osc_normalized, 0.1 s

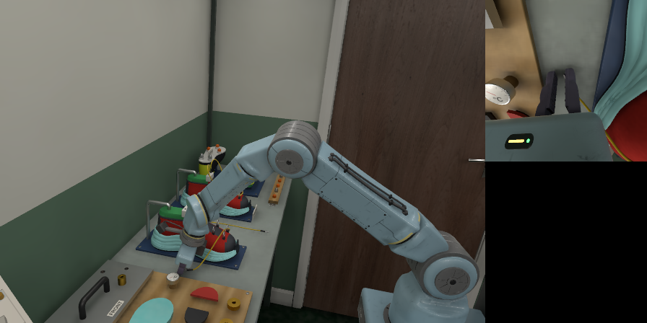R 677 -54 17, 27 4 -96, 17 -99 0, 14. Camera 367 722 630, 19 -92 -33, -97 -22 7

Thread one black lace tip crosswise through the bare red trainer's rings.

[-0.016, -0.008, 0.023, -0.011, 0.037, 0.028, 0.61]
